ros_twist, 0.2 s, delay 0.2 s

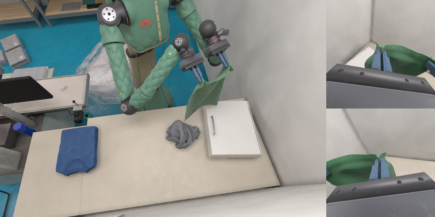R 721 -28 630, 91 -3 -42, -2 -100 2, 4. L 722 135 640, 91 -2 -42, -2 -100 -1, 4. Base. Camera 1072 -439 1313, -40 22 -89, 52 85 -3

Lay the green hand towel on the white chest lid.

right_twist: {linear: {x: -0.021, y: -0.024, z: 0.010}, angular: {x: 0.02, y: -0.02, z: 0.00}}
right_gripper: {position: 0.000}
left_twist: {linear: {x: -0.022, y: -0.024, z: 0.013}, angular: {x: 0.02, y: -0.02, z: 0.00}}
left_gripper: {position: 0.000}
cmd_vel: {linear: {x: -0.054, y: -0.149}, angular: {z: 0.37}}
